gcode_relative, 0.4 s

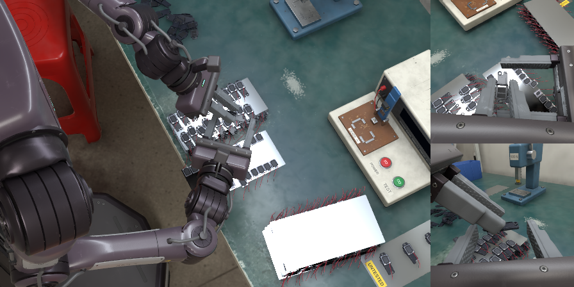R 461 -40 125, 67 72 -17, 73 -68 0, 66. L 460 -27 145, 51 -47 -72, -68 -73 0, 17. Camera 124 -583 1437, 20 36 -91, 89 -46 1

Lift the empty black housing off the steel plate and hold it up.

T1 G91 G1 X1.5 Y2.2 Z-0.8 A0.0 B0.0 C0.0 S25.7
T2 G91 G1 X0.0 Y0.0 Z0.0 A0.0 B0.0 C0.0 S14.2
